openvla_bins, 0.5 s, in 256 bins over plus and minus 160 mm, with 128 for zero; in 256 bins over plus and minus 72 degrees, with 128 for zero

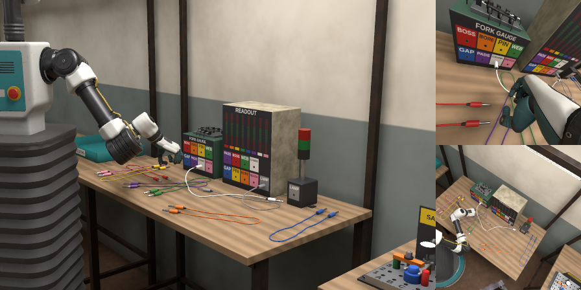R -195 85 2042, -4 92 39, 98 -4 20, 12, tips 17 28 107, 17 66 108, 6 43 74, -10 40 66, -21 39 60. Base. Camera 1435, 0 -98 -21

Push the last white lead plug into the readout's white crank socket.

114 135 114 118 96 117 33 128 128 128 128 128 128 128 128 128 128 128 128 128 128 128 128 128 128
